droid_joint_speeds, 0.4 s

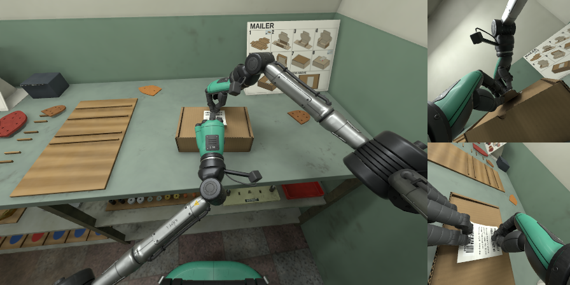R joints 70 22 -55 76 72 -65 -21, 611 -6 89, 5 7 -100, 49 87 8, 0, tips 15 53 119, 24 46 124, 5 40 119, -10 43 56, -22 42 51. L joints 16 12 -51 111 -77 -56 77, 523 -4 103, 88 5 -47, -47 -2 -88, 0, tips 15 -41 124, 23 -52 125, 7 -52 125, -10 -43 56, -22 -41 51. Torso joints 227. Base. Head 0 41. Camera 146 0 454, 65 0 -76, 0 -100 0

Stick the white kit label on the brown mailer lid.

[-0.02, 0.00, 0.00, -0.01, -0.01, 0.02, -0.01, 1.00, 0.000, 0.000, 0.000, 0.000, 0.000, 0.000, 0.000, 0.000, 0.000, 0.000, 0.000, 0.000, 0.000, 0.000, 0.000, 0.00, 0.00, 0.00, -0.01, 0.00, 0.00, 0.00, 1.00, 0.000, 0.000, 0.000, 0.000, 0.000, 0.000, 0.000, 0.000, 0.000, 0.000, 0.000, 0.000, 0.000, 0.000, 0.000, 0.000, 0.000, 0.000, 0.000, 0.00, 0.00]
